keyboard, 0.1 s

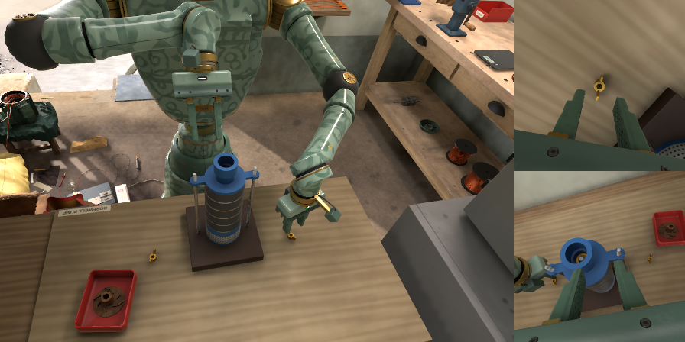R -57 447 491, 15 75 -65, -98 1 -21, 36. L 167 709 458, 1 100 -1, -84 0 -54, 36. Base. Camera 782, 7 74 67, 100 -10 0

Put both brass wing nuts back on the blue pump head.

R> a22 f8 s6 i3 e2 j1
